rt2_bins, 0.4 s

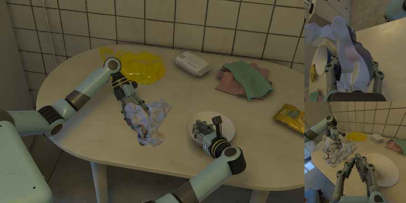R 705 7 194, 16 95 -27, 99 -17 -1, 1. L 601 232 96, 4 -74 -67, -58 53 -62, 68. Camera 15 -733 1234, 41 61 -68, 83 -55 1

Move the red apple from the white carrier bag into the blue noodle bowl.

0 130 125 129 128 128 128 242 127 130 129 128 128 128 110
